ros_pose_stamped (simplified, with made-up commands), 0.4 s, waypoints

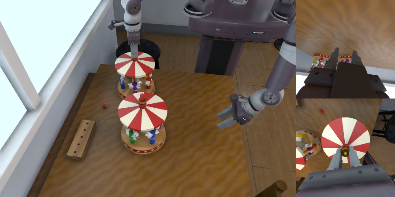R 227 -448 228, 0 0 -100, -97 -26 0, 25. L 447 -48 85, -4 -58 -81, 100 -7 0, 42. Base. Camera 1054 -267 829, -68 -10 -73, -14 99 0
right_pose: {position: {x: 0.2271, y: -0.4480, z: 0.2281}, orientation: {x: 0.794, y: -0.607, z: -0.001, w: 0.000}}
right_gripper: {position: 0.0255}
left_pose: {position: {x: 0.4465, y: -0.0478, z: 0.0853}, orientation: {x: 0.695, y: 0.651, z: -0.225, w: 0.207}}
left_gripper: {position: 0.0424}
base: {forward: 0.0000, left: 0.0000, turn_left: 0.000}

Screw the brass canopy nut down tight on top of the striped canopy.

right_pose: {position: {x: 0.2269, y: -0.4481, z: 0.2280}, orientation: {x: 0.744, y: -0.668, z: 0.000, w: -0.002}}
right_gripper: {position: 0.0001}
left_pose: {position: {x: 0.4462, y: -0.0479, z: 0.0855}, orientation: {x: 0.695, y: 0.651, z: -0.225, w: 0.208}}
base: {forward: 0.0001, left: 0.0000, turn_left: 0.000}
